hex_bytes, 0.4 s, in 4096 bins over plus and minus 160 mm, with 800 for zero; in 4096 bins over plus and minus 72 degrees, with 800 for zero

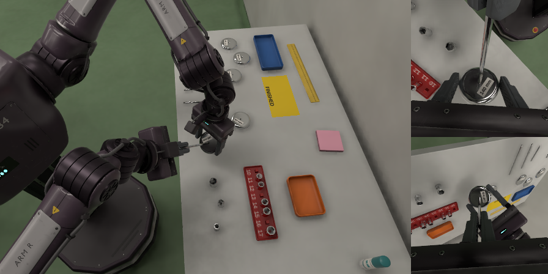R -60 583 310, 50 70 50, -22 -45 86, 5. L 3 667 373, -11 99 -11, -70 0 71, 69. Camera 1623, -1 86 51, 100 1 0

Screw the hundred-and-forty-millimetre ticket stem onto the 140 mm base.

7FE8038087F37FF96CFFF80080080080080080075F
